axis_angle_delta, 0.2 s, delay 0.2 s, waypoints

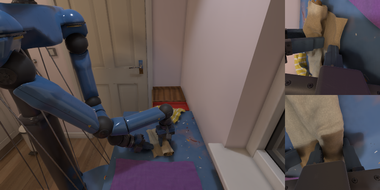R 556 15 836, 0 0 -100, 96 30 0, 40. L 477 -15 836, 80 24 -55, -52 -16 -84, 0. Base. Camera 494 -612 1504, -7 87 -48, 100 6 -5

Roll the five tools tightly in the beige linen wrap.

right position: 0.0 0.0 0.0; rotation: 0.29 -0.96 0.01 1.7; gripper: 3.7
left position: -0.2 0.0 -0.3; rotation: -0.06 1.00 0.06 0.9
base: 0.0 0.0 0.0
